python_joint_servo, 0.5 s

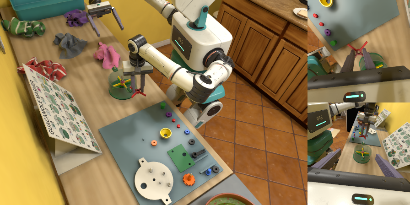R joints 124 57 -122 74 -8 89 -86, 464 -215 242, -16 89 -43, 98 17 0, 128. L joints 112 36 -91 98 -71 100 -37, 440 152 129, -1 1 -100, 98 -20 -1, 29. Torso joints 292. Base. Camera 696 851 893, -29 -59 -75, -92 39 6
right.servo_j([2.165, 0.992, -2.122, 1.290, -0.133, 1.554, -1.505])
right.gripper.move(0.128)
left.servo_j([1.949, 0.628, -1.583, 1.715, -1.232, 1.739, -0.654])
left.gripper.move(0.029)
torso.move(0.292)
base.move(0.000, 0.000, 0.000)

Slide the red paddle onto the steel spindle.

left.servo_j([1.960, 0.230, -1.525, 1.352, -1.228, 1.779, -0.935])
left.gripper.move(0.000)
